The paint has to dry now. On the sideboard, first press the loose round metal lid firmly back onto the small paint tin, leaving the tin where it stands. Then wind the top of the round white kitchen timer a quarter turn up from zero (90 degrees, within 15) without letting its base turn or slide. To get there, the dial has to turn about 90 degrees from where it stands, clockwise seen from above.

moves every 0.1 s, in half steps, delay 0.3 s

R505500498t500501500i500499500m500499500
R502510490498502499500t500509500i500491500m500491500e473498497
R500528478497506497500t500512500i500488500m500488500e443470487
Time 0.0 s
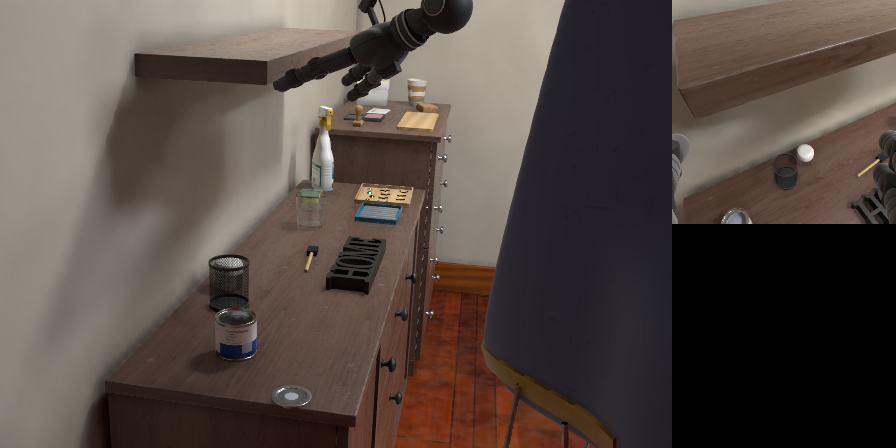C518 R497544567431552550563510577152t500408677i515590678m485590678e636473595

R498548464496510494500t500511500i500489500m500489500e408442470
R494562456493512491500t500509499i500490499m500490499e385438458
R494572452492514488500t500507500i500489500m500489500e369468460
R498580447491516485500t500506500i500489500m500489500
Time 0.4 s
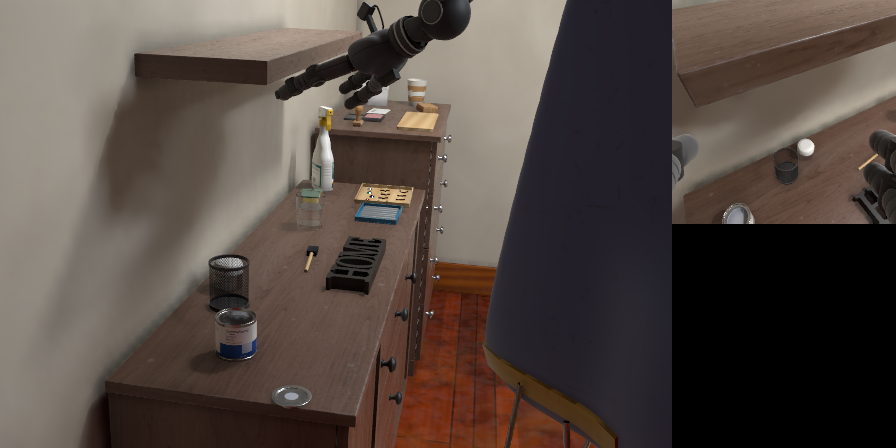C518 R497548564433554551566511574139t500418677i515580679m485580679e631468593

R499586445491518485500t500506500i500489500m500489500
R495584444490518487500t500507500i500489500m500489500
R496586442491518485500t500507500i500489500m500489500e362530453
R495582444493518486500t500508500i500489500m500489500e369504434
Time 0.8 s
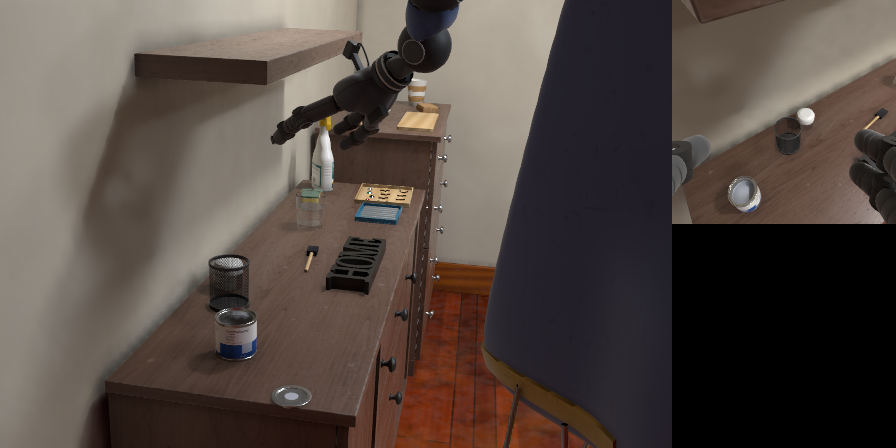C518 R495565554444563554574509566118t500427677i515567678m485567678e605457583

R495578444492516488500t500508500i500489500m500489500e382494424
R496576446492516488500t500509500i500488500m500488500e396500428
R496578448490516487500t500509500i500488500m500488500e400504423
R496582448490516487500t500509500i500495500m500495500e408520431
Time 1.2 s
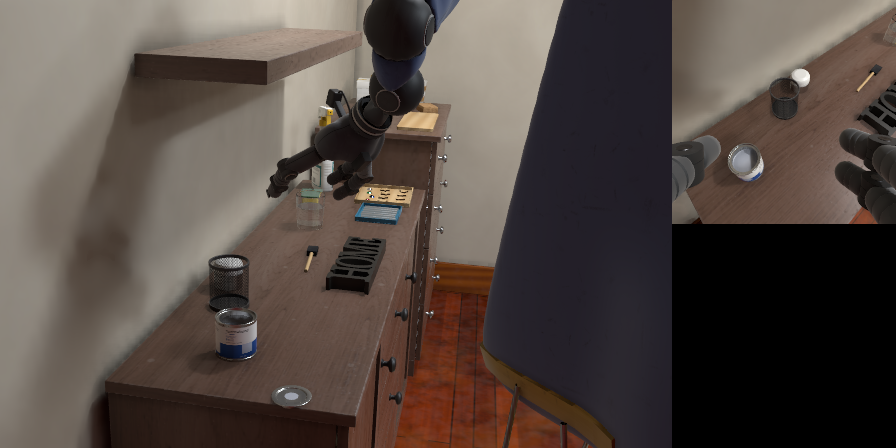C518 R494584542457571556583506556096t500436677i515554678m485554678e575457570

R496582446490516487500t500509500i500495500m500495500e413530433
R496584446488516486500t500511500e418540437
R495584444488516486500t500500499i500499500m500499500e427560456
R495588444490516487500t500507499i500492499m500492499
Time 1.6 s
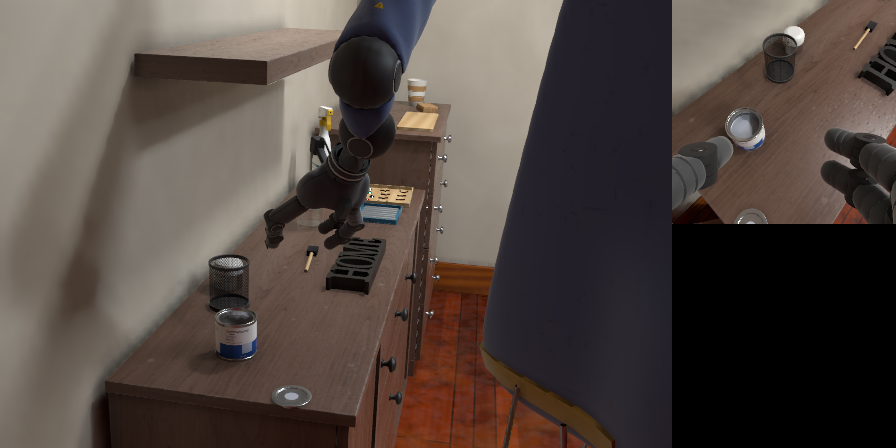C518 R492602531471577556589501545074t500446677i515543678m485543678e552455551

R495588446490516487500t500504500i500499500m500499500
R496582448491514490500t500505500
R497576451492510492500t500503500i500503500m500503500
R497566455494508493500e466592494
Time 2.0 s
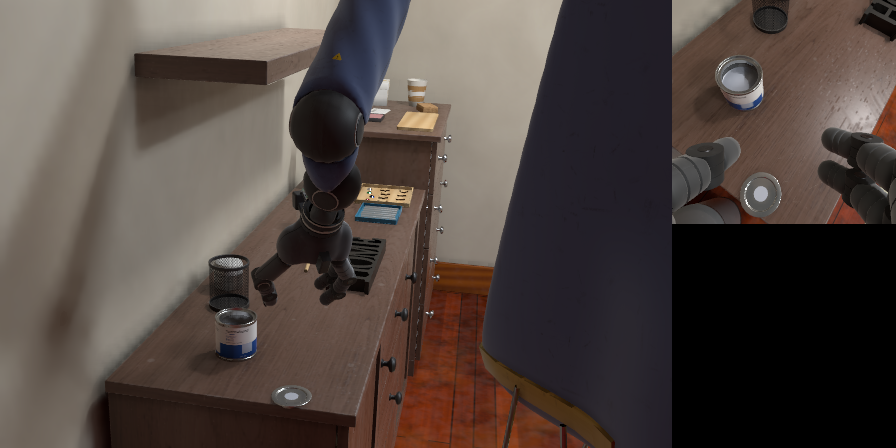C518 R491622519486584553594495533063t500453676i515539678m485539678e535466538

R498554464495506496500
R499542476496506498500
R503528484498504499500e491558507
R503514488e498546514
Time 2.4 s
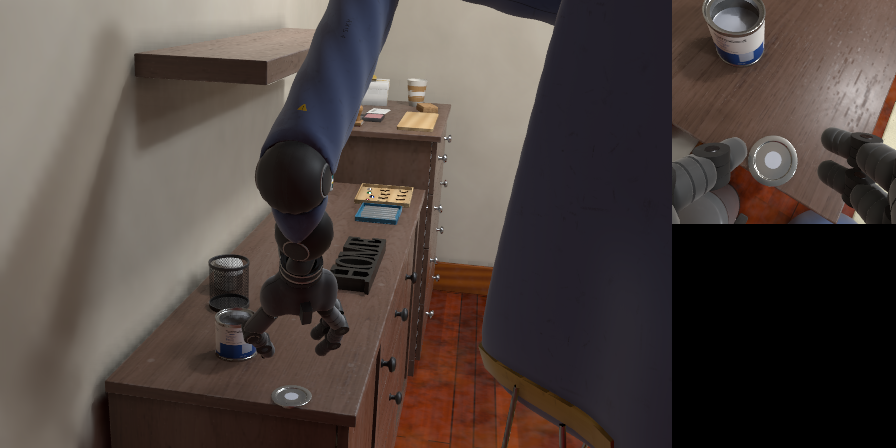C518 R489638508496587550596490526061t500457676i515541678m485541678e525484535

R503504497
hold
hold
hold
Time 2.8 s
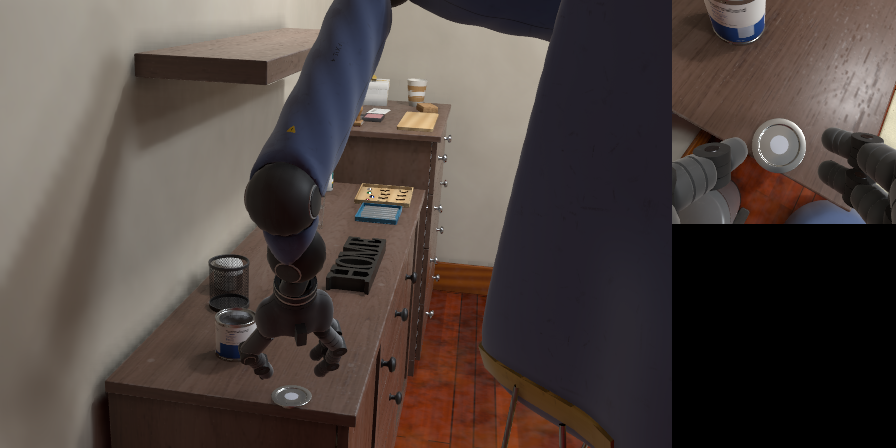C518 R489643505498587548597489523061t500457676i515541678m485541678e523494535

hold
R505500498
hold
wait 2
R500520511
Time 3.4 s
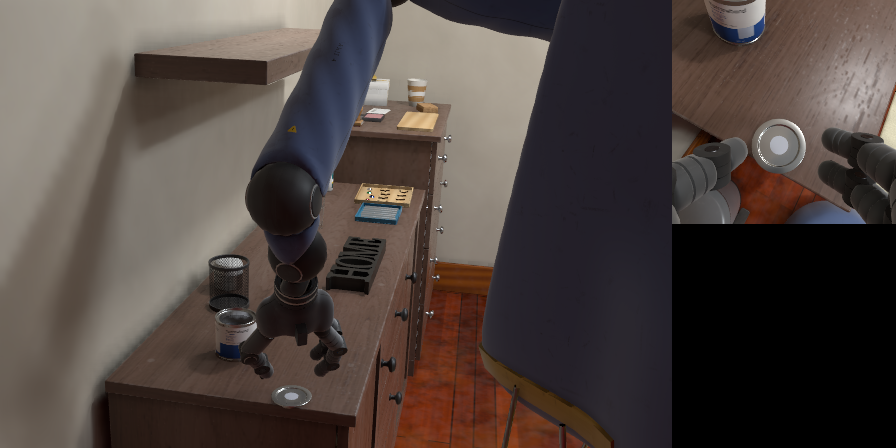C518 R489643505498587549597490524061t500457676i515541678m485541678e523494535

R498538521
R499544519
R502538512500500500500
R502522505
hold
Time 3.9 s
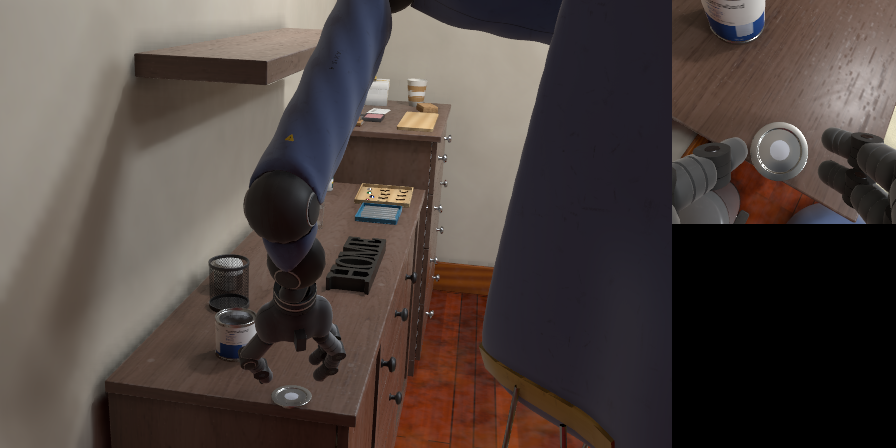C518 R489647508498587549597489524061t500457676i515541678m485541678e523497536

hold
hold
hold
R503504499
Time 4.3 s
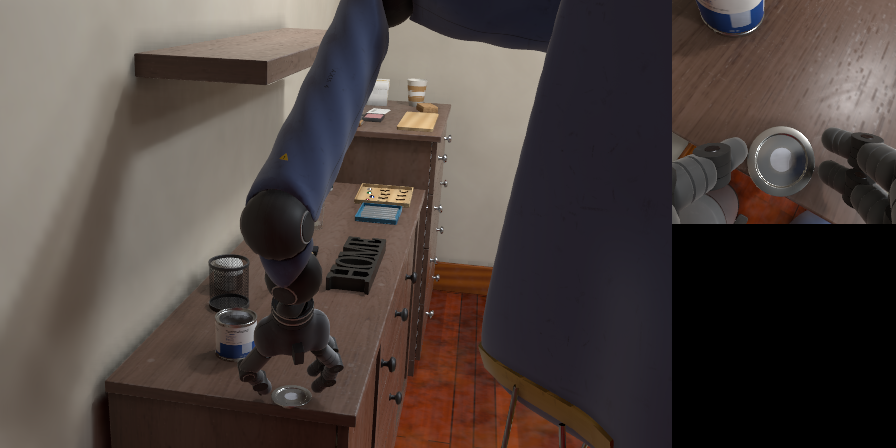C518 R489653510498587549597489524061t500457676i515541678m485541678e523501537

R501508498
R503510499
R503508499
R503500499
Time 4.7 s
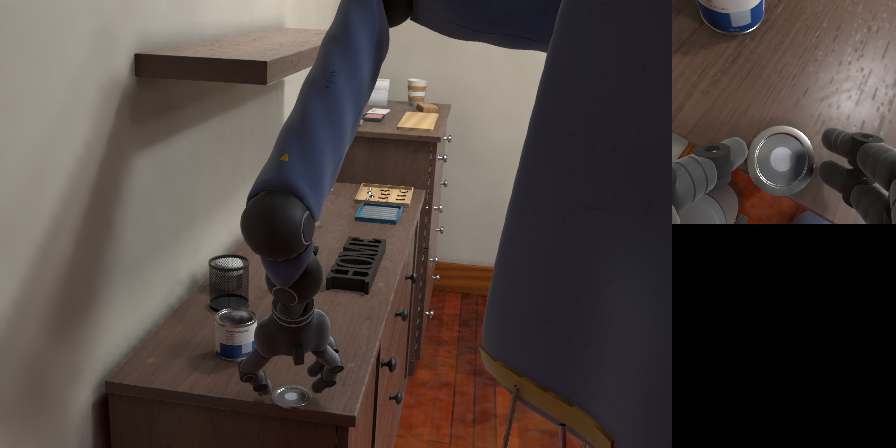C518 R489653509498587549597489524061t500457676i515541678m485541678e523501537

hold
hold
hold
hold
hold
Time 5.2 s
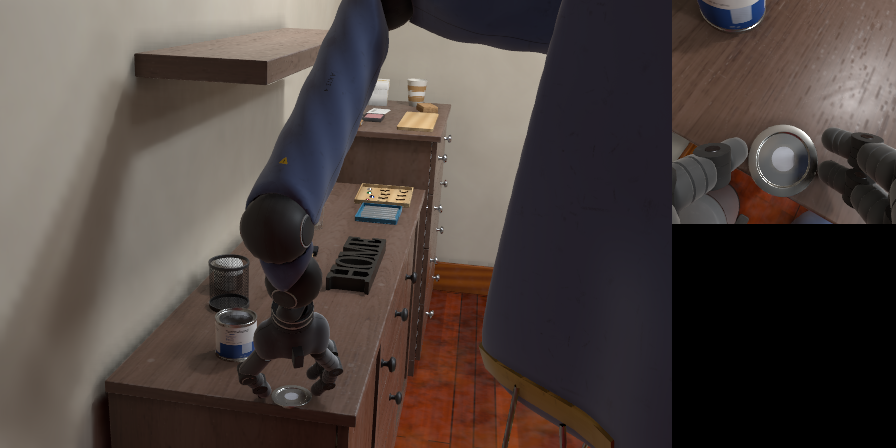C518 R488654509498587549597489524060t500458676i515541678m485541678e523502537

hold
R504502500t500504500i500496500m500496500
Rt500512500i500488500m500488500
Ri500488500m500488500
Rt500507500i500494500m500494500
Ri500498499m500497499
Rt500505498i500498499m500495498
Rt500508498i500496499m500493498
hold
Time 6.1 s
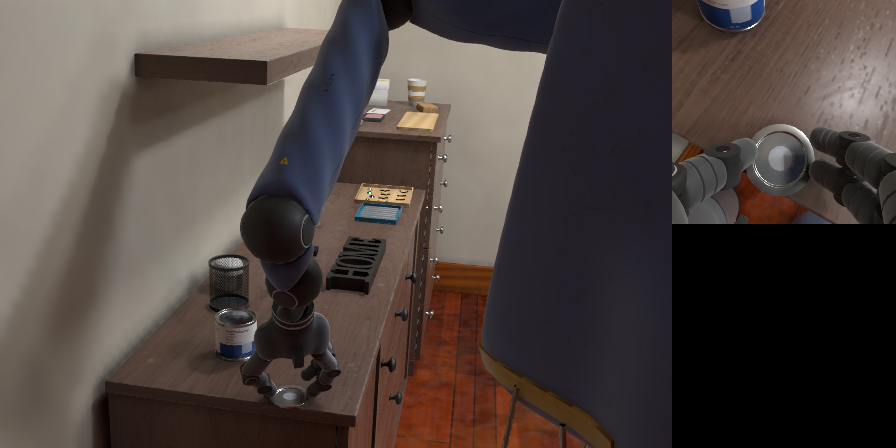C518 R488654509498587549597489524043t500466677i515530677m485533678e523502537

hold
R503486499
R502472501500498500500
R496456509500492500500
R489444521500486500500
R477438538500476500500
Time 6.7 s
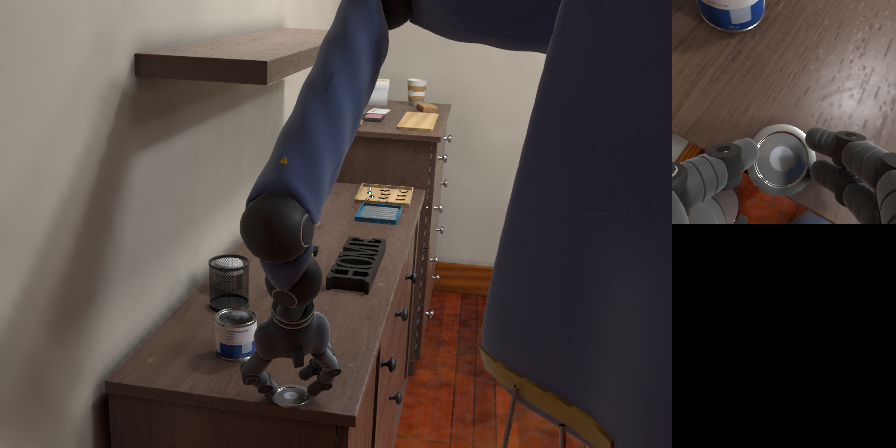C518 R488653509498587549597489524041t500467676i515527677m485534678e523501537

R468438550500468500500
R464446554500466500500t500505499i500497499m500494499
R466456555500466500500t500504500i500496500m500495500
R472472545499472502500t500497501i500502501m500503501e544496551
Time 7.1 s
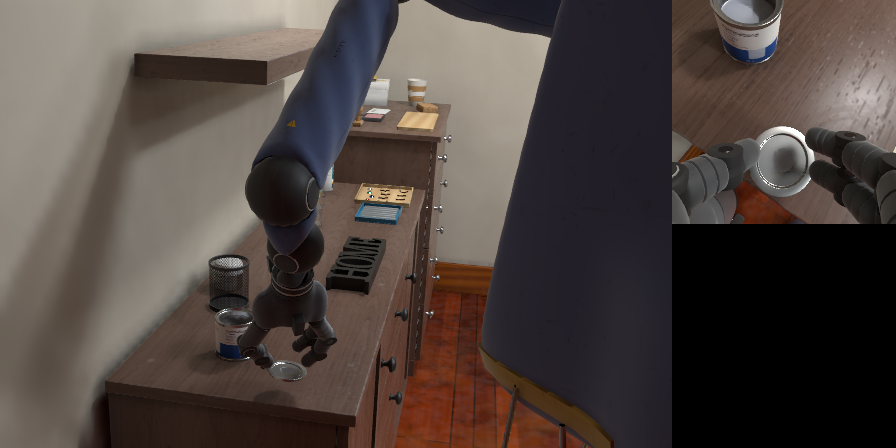C518 R485642515492587548593489535034t500471675i515527677m485530677e528490541

R489490521499486502500t500496502i500502502m500502502e523516533
Re502520510
hold
Rt500498500i500502500m500502500
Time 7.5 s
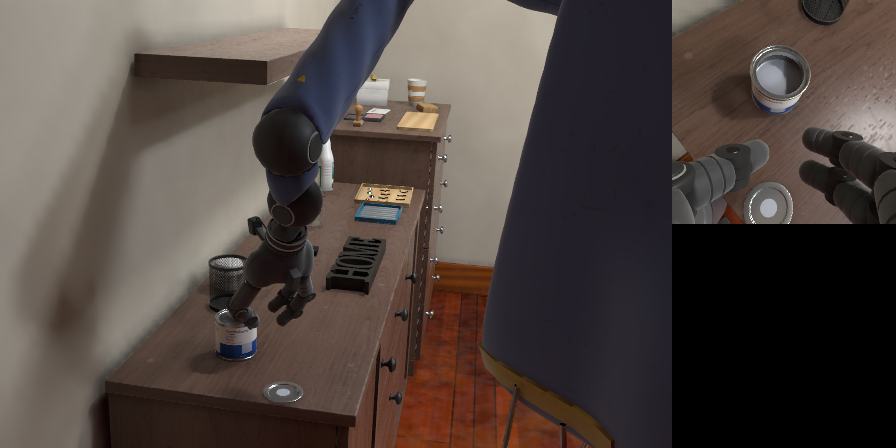C518 R477632526481587545582489557026t500476675i515525677m485524677e539481552

R508506490500504500500t500490500i500510500m500510500
R515518480502508501500t500486500i500514500m500514500
R523530466504512502500
R528536455506514502500t500494500
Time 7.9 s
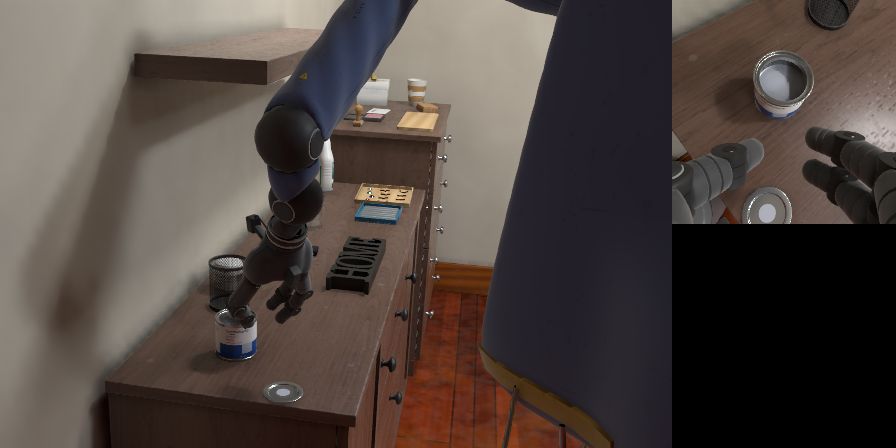C518 R476632526480587544581489558033t500471677i515527678m485527678e540481553

R529544451506516502500
R528550453504516502500
R521548465504512500500
R516546478504508500500
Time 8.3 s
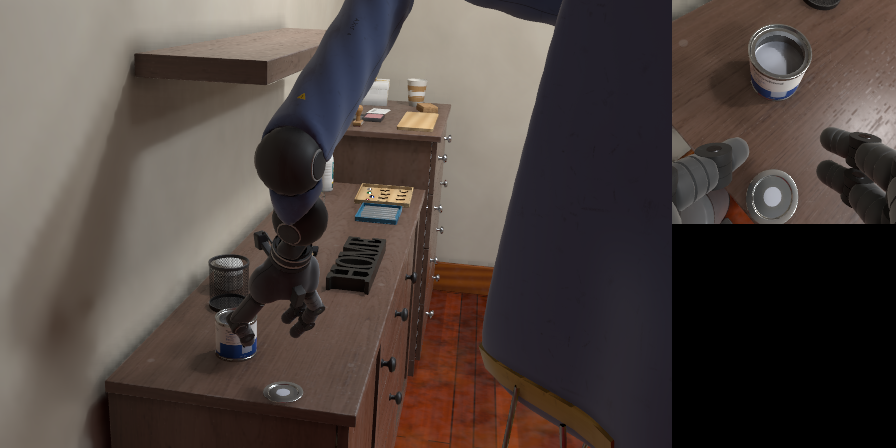C518 R480637520483586547586489551059t500458677i515540679m485540678e533487547

R511540489502504501500
R504530495
R503518497
hold
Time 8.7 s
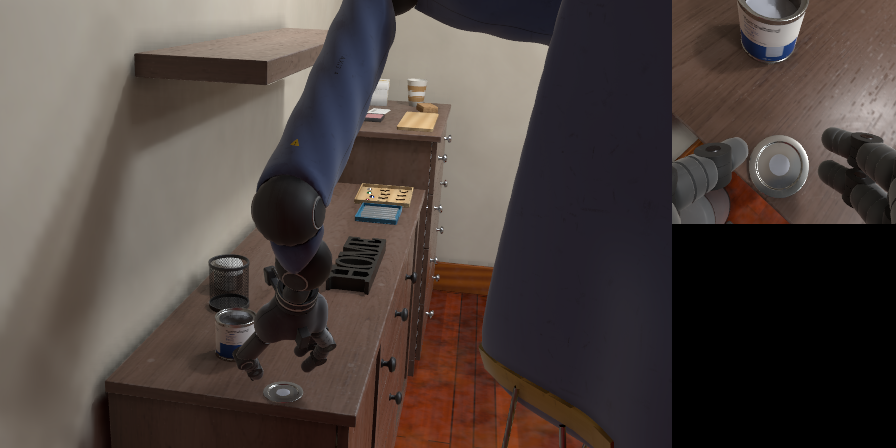C518 R485648513487585551590488542060t500458677i515541678m485541678e524498538

hold
hold
R503502499
R503506499
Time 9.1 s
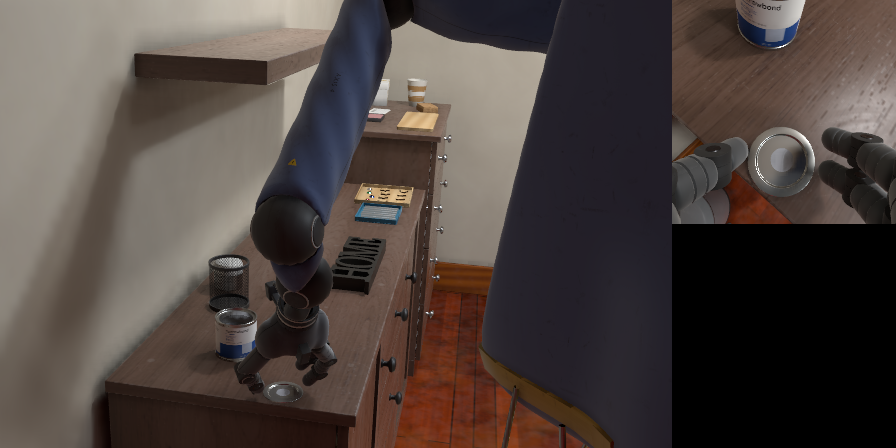C518 R485653512487585551590488542060t500458677i515541678m485541678e523502538

R504508500
R504508500
R503508499
R503500499
hold
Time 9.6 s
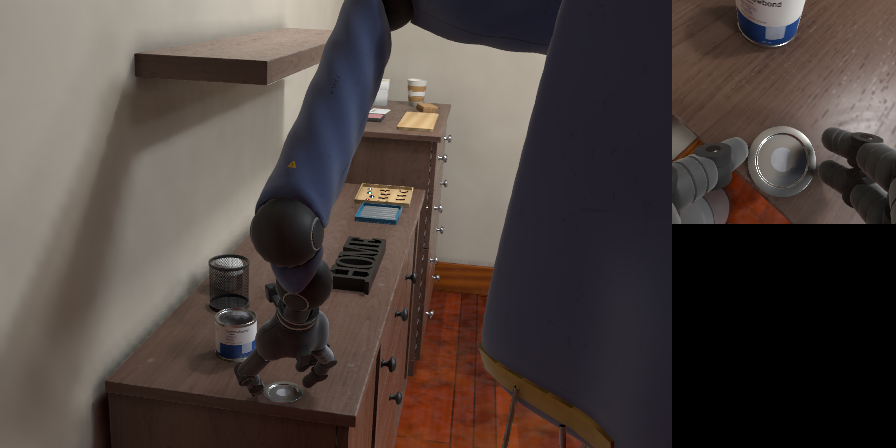C518 R485654512487585551590488542060t500458677i515541678m485541678e523503538

hold
hold
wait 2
Rt500499500
R503502499t500504500i500495500m500495500
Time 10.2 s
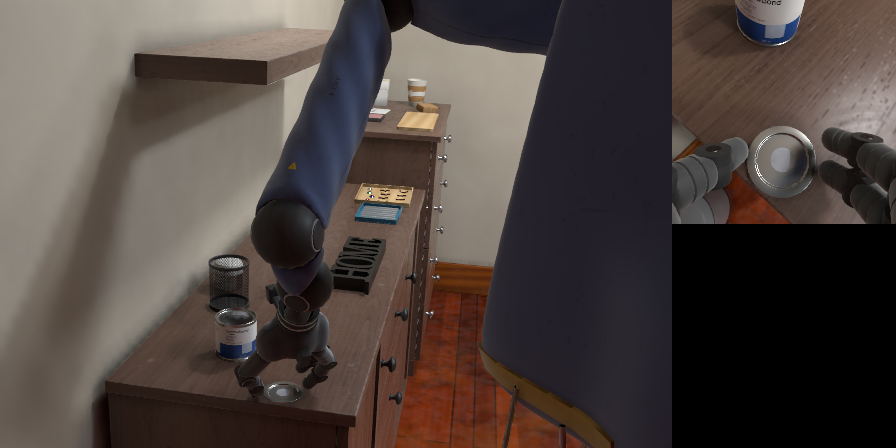C518 R485654512487585551590488542060t500458677i515541678m485541678e523503538

Rt500512500i500487500m500487500
hold
Rt500511500i500489500m500489500
Rt500503499i500498499m500497499
Rt500507498i500497499m500494498
Rt500510497i500496498m500491497
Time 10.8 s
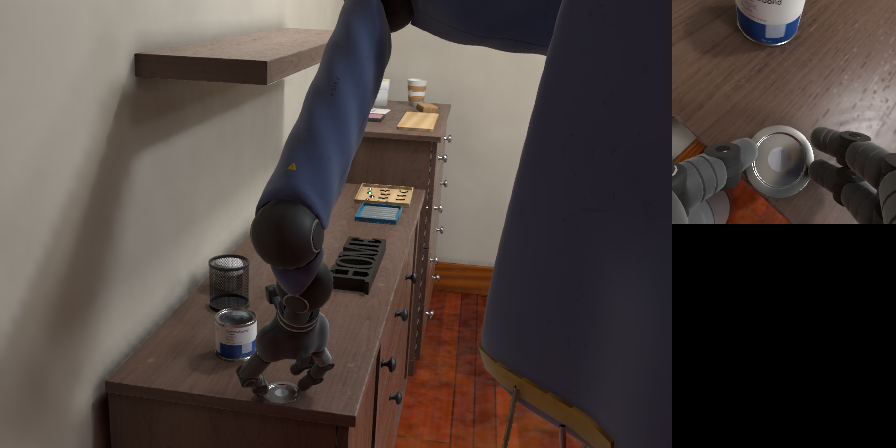C518 R485654512487585551590488542043t500466677i515530679m485533679e523503538

hold
hold
hold
R503496499t500504499i500503501m500493499
R504490502t500503499i500504501m500494499
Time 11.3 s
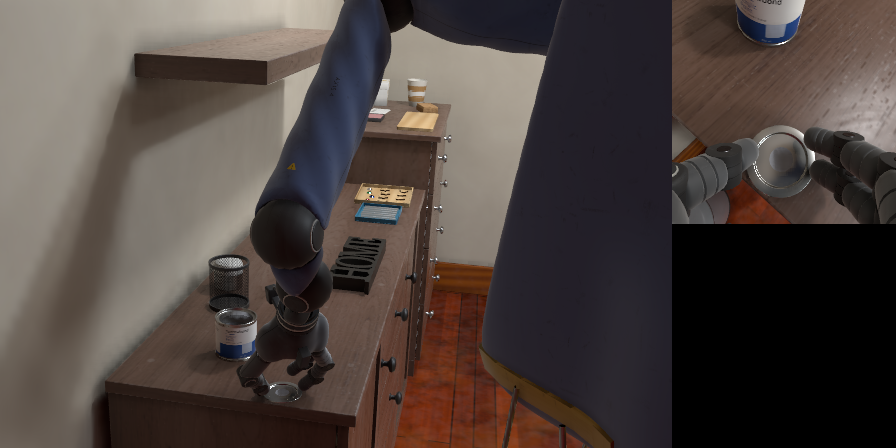C518 R485654512487585551590488542039t500467677i515524677m485534679e523503538

R503478503
R501466509500498500500
R495454517500494500500t500504499m500493498
R487446527500488500500t500505499i500499500
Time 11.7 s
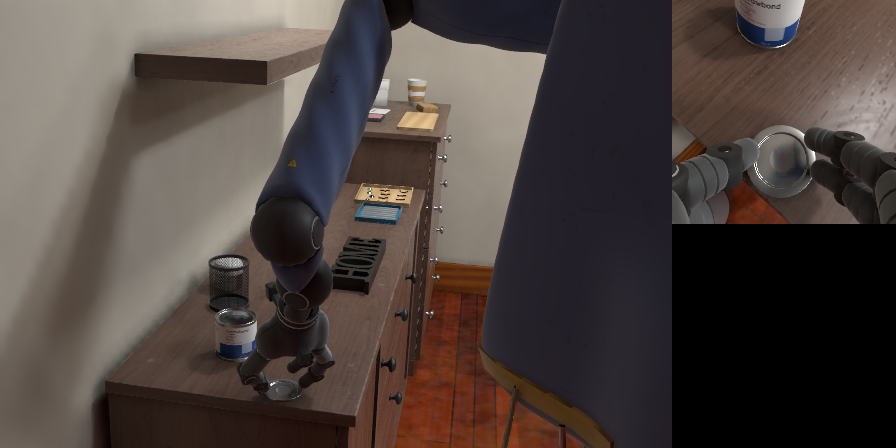C518 R485653512487585551590488542040t500467677i515527677m485534679e523502538

R478442536500482500500t500506498i500498499m500492498
R472444545500478500500t500507498i500497499m500491498
R465450553500474500500t500508497i500497499
R461458557500470500500t500509497m500490497
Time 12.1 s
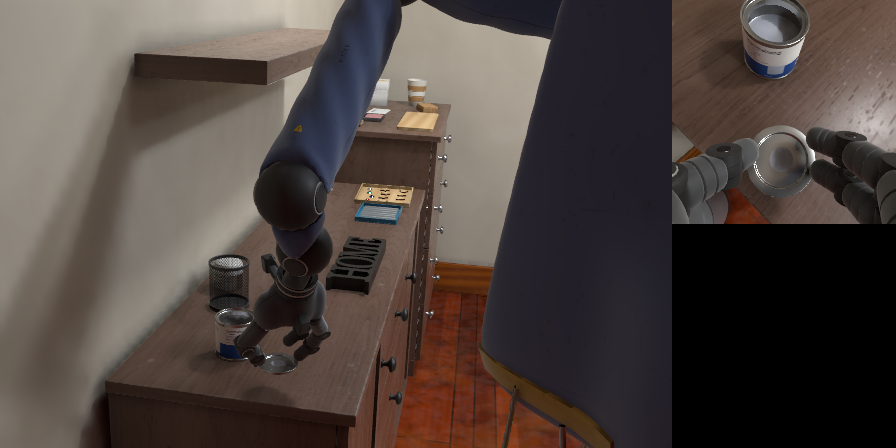C518 R482642517484585550587488548041t500467677i515527677m485534679e528493542

R459468561499468502500e569510579
R460478564499468502500t500508498e576530588
R464490565499470502500
R467496558499474502500
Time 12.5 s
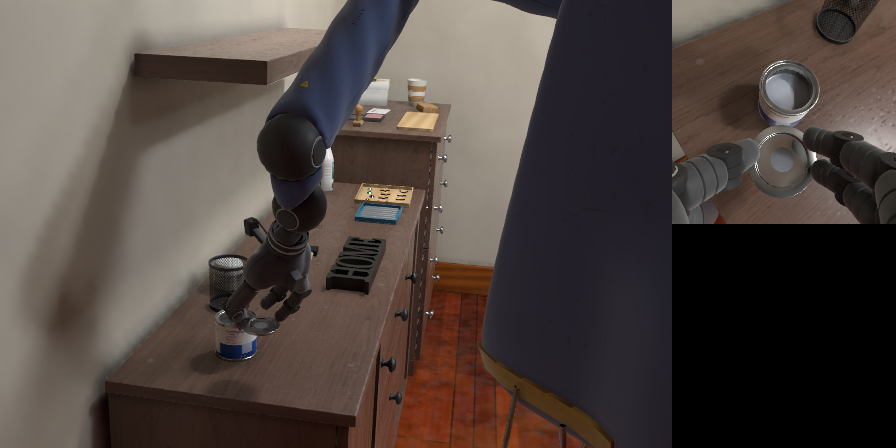C518 R473631529474585546575487565039t500468676i515525676m485535679e539482552

R472508545499478502500
R481518529499482502500
R494522515
R500520504
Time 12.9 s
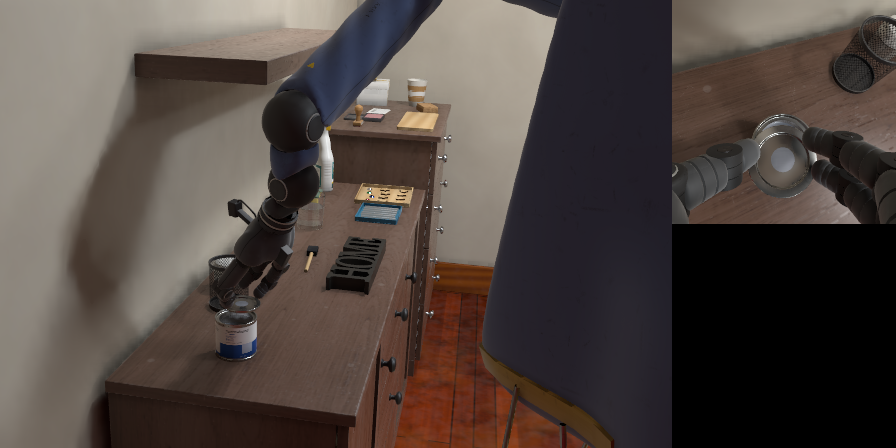C518 R464630543465585539560488579039t500468676i515524676m485535679e554484567

R503512499
hold
hold
hold
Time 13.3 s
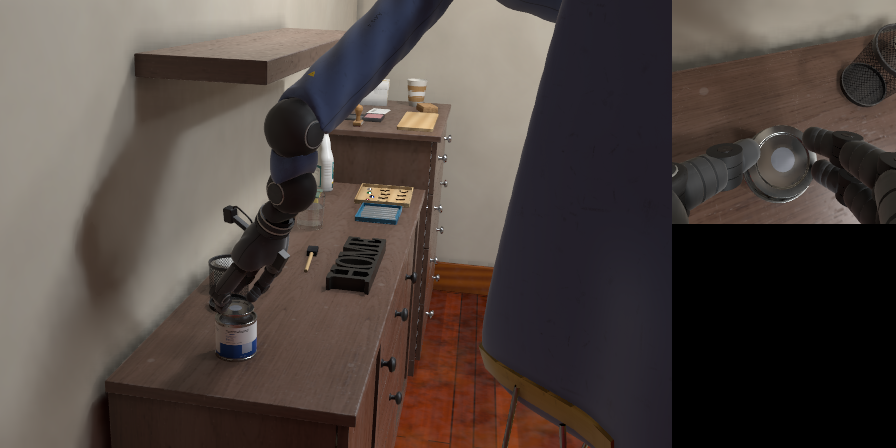C518 R462634546463585537555488583039t500468676i515524676m485535679e557487571

R503500499
hold
R503502499
R505504498
R505506498
R503506497
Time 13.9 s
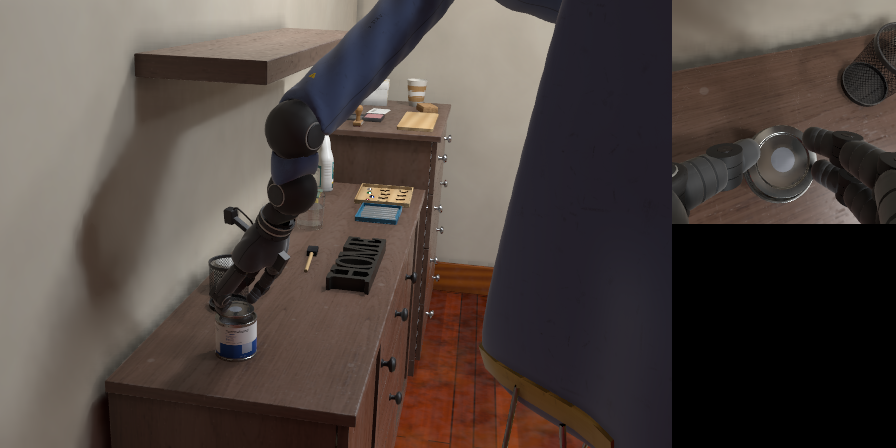C518 R462634546462585537555488583039t500468676i515524676m485535679e557488571

R503508499
R503508499
R503508499
R503500499
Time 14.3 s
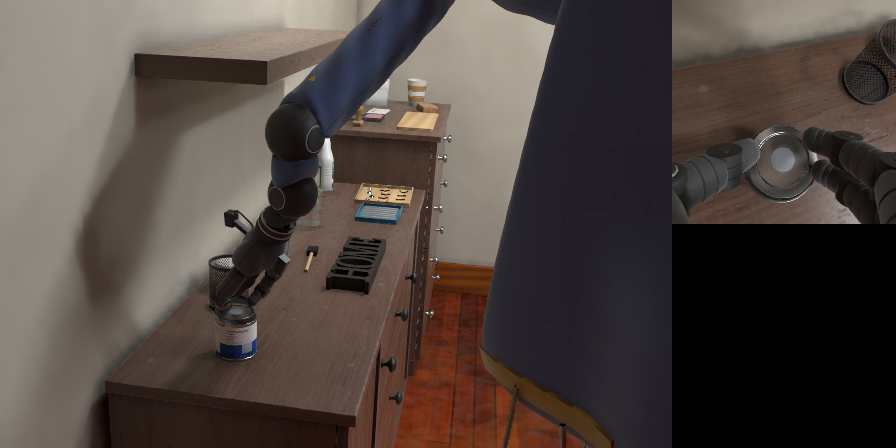C518 R462635546462585537555488583039t500468676i515524676m485535679e557489571

hold
hold
hold
hold
hold
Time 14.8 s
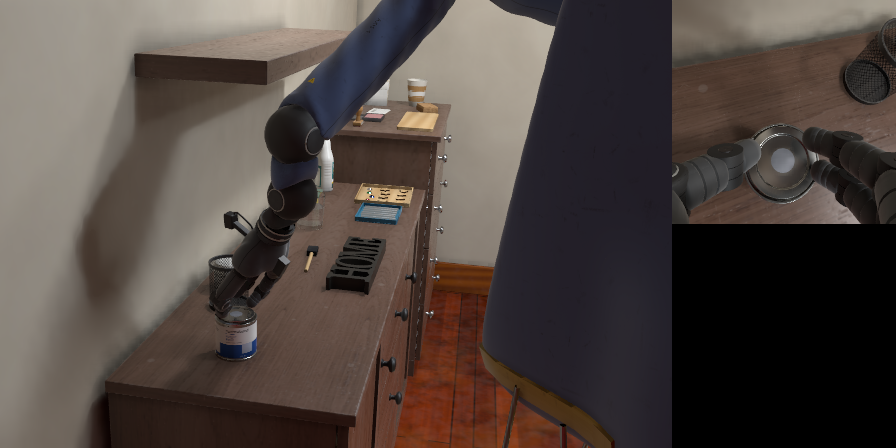C518 R462636546462585537555488583038t500469676i515524676m485535678e557489571

R503506499
R503514499
R504520500
R503522499
hold
R504518502
